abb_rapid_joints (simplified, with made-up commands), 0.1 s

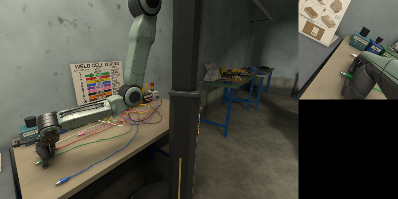R joints -55 9 79 -37 -78 91, 467 342 -3, 7 12 -99, 88 -48 0, 12, tips 23 34 128, 24 79 130, 8 52 89, -13 49 79. Torso joints 774. Base. Camera -198 664 458, 36 -88 -30, -93 -37 -3
MoveAbsJ [-54.6,8.7,78.9,-37.0,-77.8,91.0], v10, fine, tool0;
g_MoveTo 11.7;
Set_thumb [22.6,34.5,127.9];
Set_index [23.7,78.5,130.1];
Set_middle [8.2,52.0,89.0];
Set_ring [-13.5,48.7,79.4];
Set_torso [773.7];
Set_base [0.0,0.0,0.0];

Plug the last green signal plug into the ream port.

MoveAbsJ [-54.6,8.7,78.7,-36.9,-77.7,91.1], v20, fine, tool0;
g_MoveTo 6.9;
Set_thumb [22.6,38.5,128.9];
Set_index [23.7,74.5,131.1];
Set_middle [8.3,52.0,89.1];
Set_ring [-13.3,48.8,78.9];
Set_base [0.1,0.0,0.0];
